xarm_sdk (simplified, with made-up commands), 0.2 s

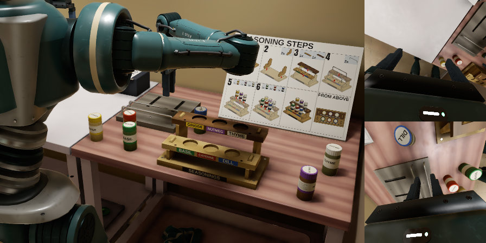R 448 -262 958, -1 1 -100, -97 25 1, 26. L 484 111 1119, 0 0 -100, 0 -100 0, 110. Base. Camera -719 -487 1446, 88 14 -45, 16 -99 2
right.set_servo_cartesian([447.6, -261.8, 958.4, 179.3, 0.1, -104.5])
right.set_gripper_position(201)
left.set_servo_cartesian([484.0, 111.1, 1119.2, -180.0, -0.1, 0.0])
left.set_gripper_position(850)
base.move(0.0, 0.0, 0.0)

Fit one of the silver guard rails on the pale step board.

right.set_servo_cartesian([484.9, -225.8, 941.4, 179.4, 0.9, -105.0])
left.set_servo_cartesian([484.0, 111.1, 1119.1, -180.0, 0.0, 0.0])
base.move(-0.2, 0.0, 0.0)
